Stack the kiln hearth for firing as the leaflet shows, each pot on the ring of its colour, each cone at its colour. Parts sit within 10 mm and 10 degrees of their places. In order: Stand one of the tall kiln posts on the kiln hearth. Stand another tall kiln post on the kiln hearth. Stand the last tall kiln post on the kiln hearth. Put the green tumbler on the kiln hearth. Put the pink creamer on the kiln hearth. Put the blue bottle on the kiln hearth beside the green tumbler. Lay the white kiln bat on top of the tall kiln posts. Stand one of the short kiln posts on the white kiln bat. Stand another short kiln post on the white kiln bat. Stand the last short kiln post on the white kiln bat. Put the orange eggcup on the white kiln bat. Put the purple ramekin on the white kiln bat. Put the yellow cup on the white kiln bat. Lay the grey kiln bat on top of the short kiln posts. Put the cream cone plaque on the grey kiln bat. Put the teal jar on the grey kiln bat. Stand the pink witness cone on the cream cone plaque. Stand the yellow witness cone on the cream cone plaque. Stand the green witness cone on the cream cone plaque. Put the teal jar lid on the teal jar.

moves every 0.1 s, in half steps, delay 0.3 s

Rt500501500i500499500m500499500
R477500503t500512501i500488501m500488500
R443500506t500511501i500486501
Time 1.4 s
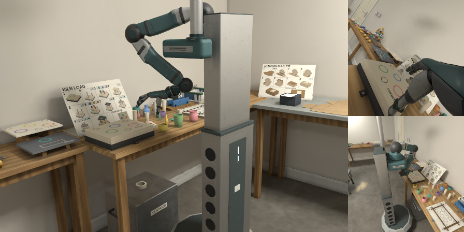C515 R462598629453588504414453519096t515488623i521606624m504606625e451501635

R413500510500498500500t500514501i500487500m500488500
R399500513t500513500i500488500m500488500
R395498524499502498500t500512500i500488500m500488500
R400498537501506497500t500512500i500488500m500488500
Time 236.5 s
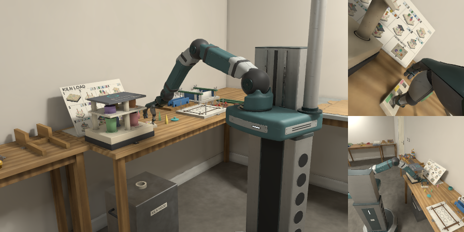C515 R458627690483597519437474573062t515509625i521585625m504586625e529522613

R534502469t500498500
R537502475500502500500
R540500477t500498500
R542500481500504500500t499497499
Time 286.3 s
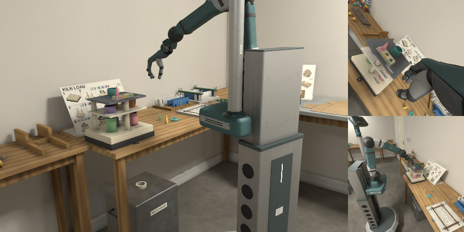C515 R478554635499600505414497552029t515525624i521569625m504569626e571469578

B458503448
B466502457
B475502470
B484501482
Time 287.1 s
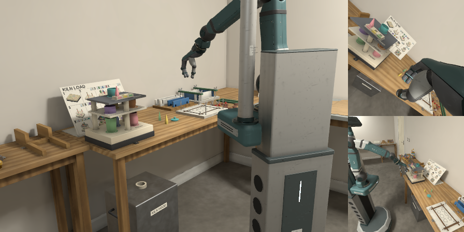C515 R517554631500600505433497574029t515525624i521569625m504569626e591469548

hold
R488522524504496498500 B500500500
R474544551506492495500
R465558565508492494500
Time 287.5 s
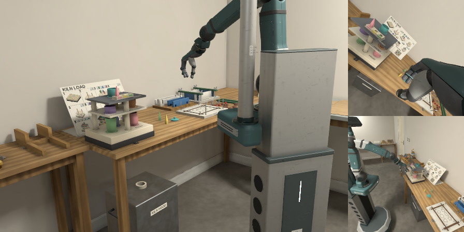C515 R517554632500600505432497574029t515525624i521569625m504569626e591469548

R463562568508490494500
R464564570510490493500
R463566573510488493500
R463564573510488493500
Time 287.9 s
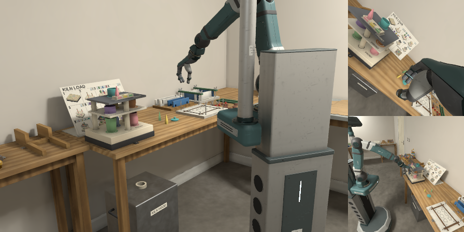C515 R511564643504600509428496570029t515525624i521569625m504569626e583470558

R463564573510490493500
R463564573510490493500
R463564573510488493500
R463564573510488493500
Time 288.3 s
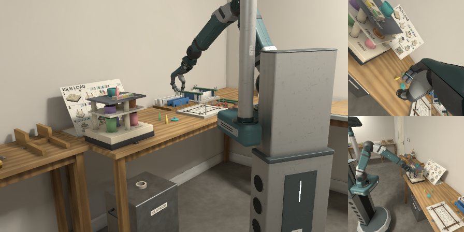C515 R503578659509598516422497563029t515525624i521569625m504569626e570477575

R463564573511488495500
R462564571511488495500
R462564571510488493500
R464564570510488493500
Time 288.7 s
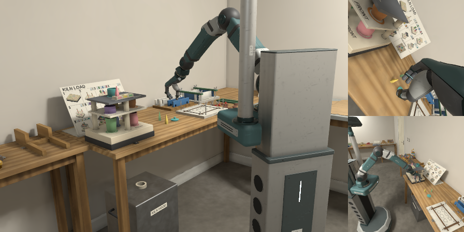C515 R495592675513596523417498556029t515525624i521569625m504569626e560490590

R464560567510488493500
R471546553509490495500
R480534537507494496500
R489516519
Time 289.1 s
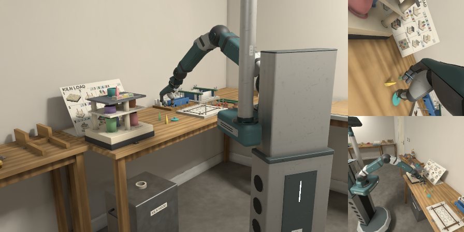C515 R487606691516594531412500548029t515525624i521569625m504569626e551507602

R496504506
hold
hold
hold
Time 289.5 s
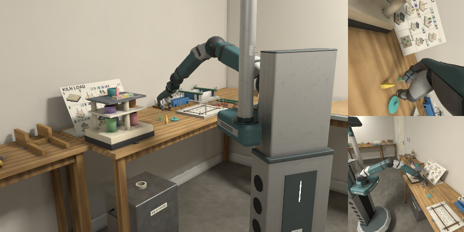C515 R483612698517592534410500545029t515525624i521569625m504569626e547519608

R498526501
R498552501502498499500
R498562501
R500558500
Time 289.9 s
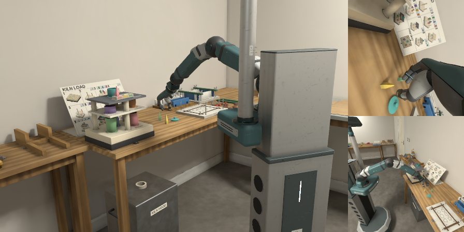C515 R483613698517592535410500545029t515525624i521569625m504569626e547519608

R500546500
R500532500
R499516498
R500504500
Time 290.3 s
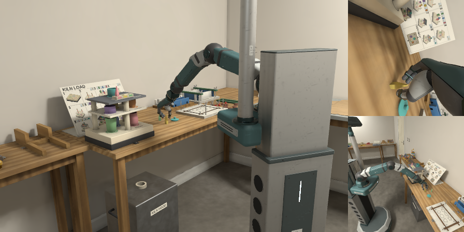C515 R483626698517592535410500544029t515525624i521569625m504569626e546527610

hold
R502500499
hold
hold
hold
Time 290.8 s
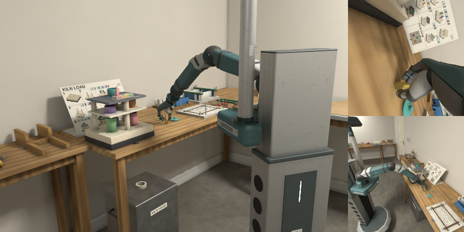C515 R483629698517592535410500544029t515525624i521569625m504569626e545530611

Rt500505500i500496500m500494499
hold
Rt500505500i500496500m500495500
Rt500504500i500496500m500496500
Rt500504500i500496500m500496500
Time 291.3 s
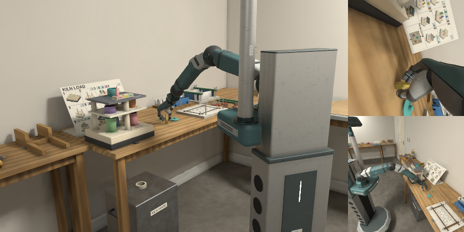C515 R483629698517592535410500544027t515526624i521568625m504567626e545530611

Ri500495500m500495500
Rt500504500i500495500m500495500
Rt499504500i500495500m500495500
Rt500499500i501500500m500495500
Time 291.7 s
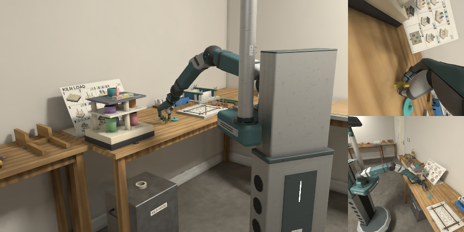C515 R483629698517592535410500544015t516532624i521562625m504561625e545530611

Rt500502500i500498500m500499500
Rt501506498i500496499m500500499
hold
Rt500506498m500498499
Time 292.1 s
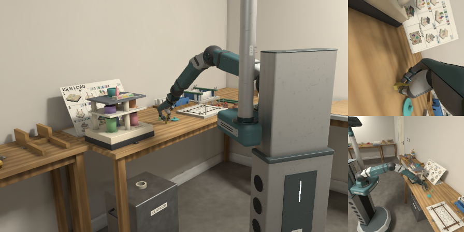C515 R483629698517592535410500544010t515533625i521559626m504556626e545530611

Rt500505499
hold
hold
R500474500
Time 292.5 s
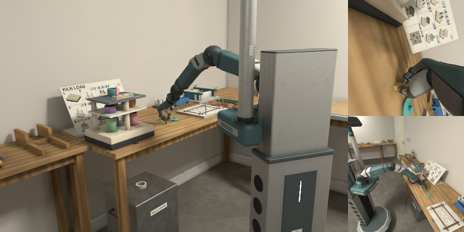C515 R483629698517592535410500544008t515534624i521558626m504556625e545530611

R500446500
R500430500
R500430500
R500444500
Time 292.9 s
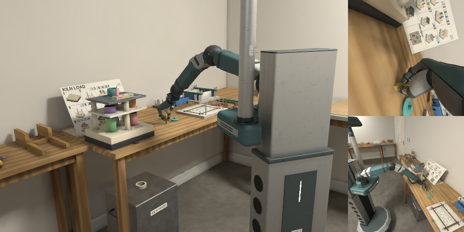C515 R483627698517592535410500544007t515534625i521558626m504556625e545528610

R500460500
R501480502
hold
hold
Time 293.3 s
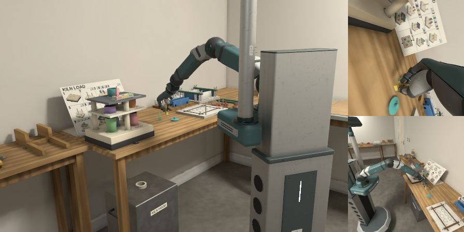C515 R483613698517592535410500544007t516535624i521557625m504556625e547519608

R500500500
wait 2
R495474478496500502500
R490448454494500501500
R486432437494498501500
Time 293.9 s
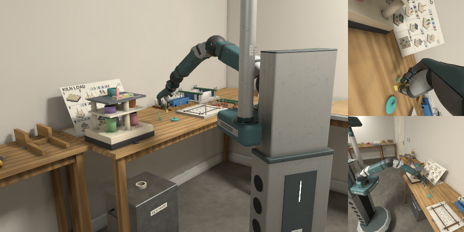C515 R483610698517592535410500544007t516535624i521557625m504556625e548518607

R484428432494498501500
R485428431492498502500
R485426429492498502500
R483426430493496499500
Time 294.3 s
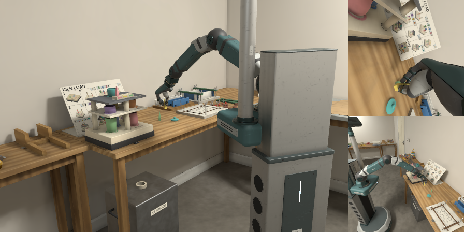C515 R481601689516593533410501543007t516535624i521557625m504556625e549509602

R478428430493496499500
R473432429491496500500
R467436429491496500500
R458440430491496500500
